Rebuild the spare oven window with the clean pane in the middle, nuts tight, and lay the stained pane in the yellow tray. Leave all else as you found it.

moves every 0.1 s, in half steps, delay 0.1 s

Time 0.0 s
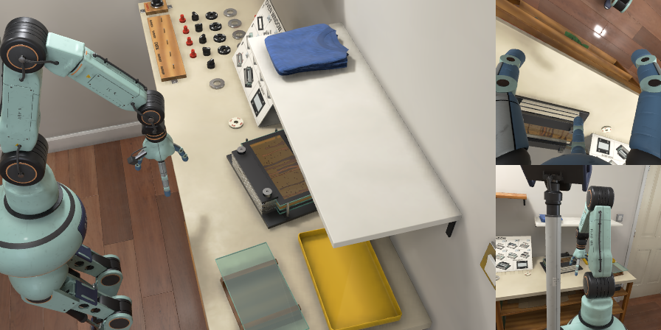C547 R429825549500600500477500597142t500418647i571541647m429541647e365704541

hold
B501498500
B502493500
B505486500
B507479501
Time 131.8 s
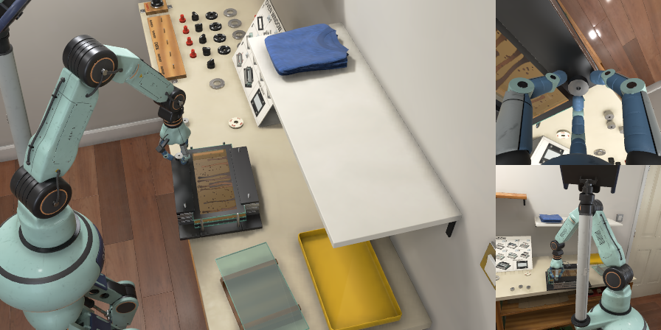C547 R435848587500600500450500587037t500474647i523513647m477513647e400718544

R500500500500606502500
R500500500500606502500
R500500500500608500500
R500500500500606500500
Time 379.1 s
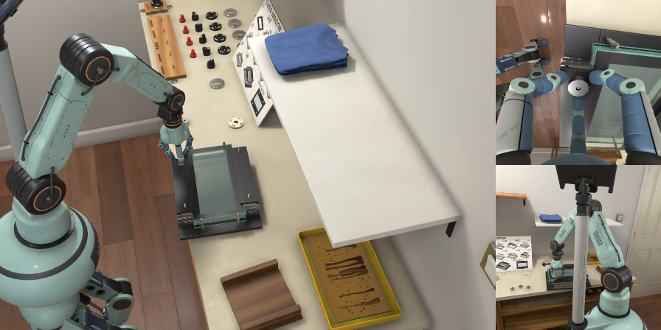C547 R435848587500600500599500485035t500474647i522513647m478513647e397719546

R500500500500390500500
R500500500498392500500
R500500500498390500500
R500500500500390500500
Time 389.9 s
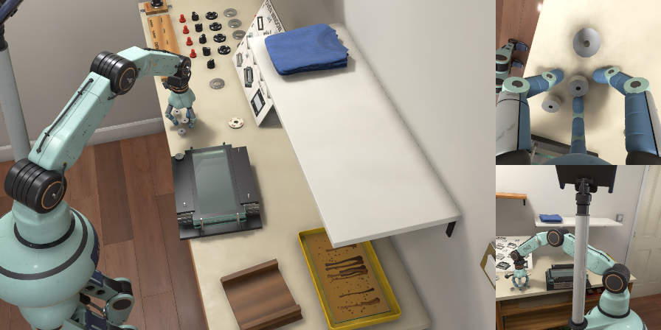C547 R433868651500600500597500522045t500470646i526515647m474515647e400760585

Rt500504500i496498500m504498500
Rt500504500i496498500m504498500
Rt500504500i496497500m504498500
Rt500504500i496497500m504497500
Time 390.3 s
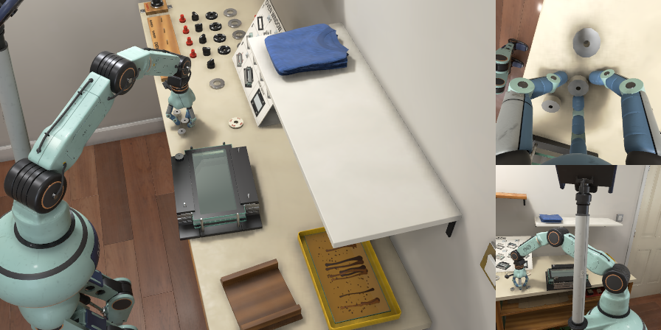C547 R433868651500600500597500522033t500475646i521512647m479512647e400759585

Rt500504500i496497500m504497500
Rt500504500i495498500m504497500
Rt500501500i498499499m502499499
Rt500507497i489494494m511494494
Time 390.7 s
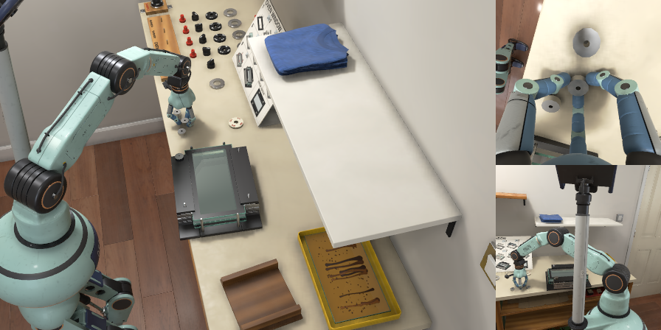C547 R433868651500600500597500522025t500479647i518510647m482510647e400759585

Rt500515492i479488487m521488487
Rt500521489i474485483m526485483
hold
Rt500519490m525486484
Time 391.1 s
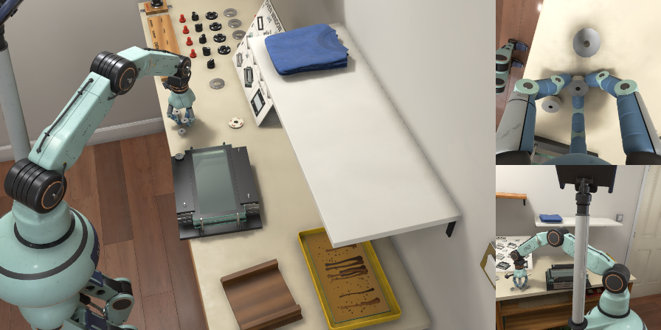C547 R433868651500600500597500522022t500481646i516509646m483509646e400760585

hold
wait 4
R500484500
R500458500
R498434500
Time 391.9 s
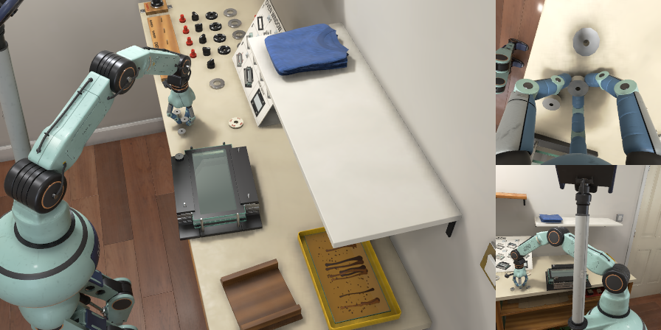C547 R434865651500600500597500522022t500481646i516509646m483509646e400759584

R498420499
R502418493500496500500
R510424483500488500500
R522440464500472500500
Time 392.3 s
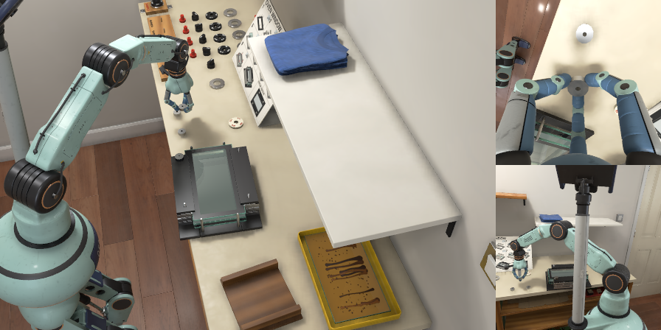C547 R434848650500600500597500525022t500481646i516509646m483509646e398749581

R533458442500454500500
R546472420498436500500
R554486404498424500500
R560494394500416500500
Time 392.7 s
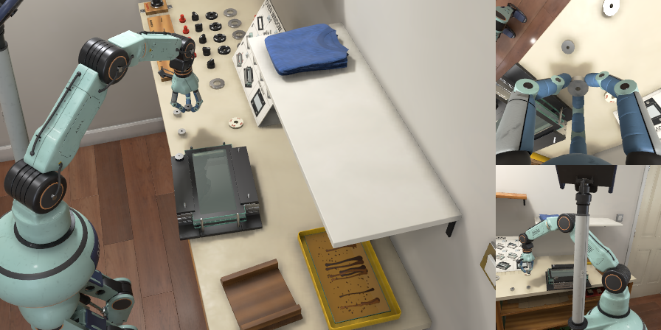C547 R442840635500600500580500560022t500481646i516509646m483509646e400739571

R561496391500414498500
R561496390498412499500
R559494392498412499500
R561496391498412500500
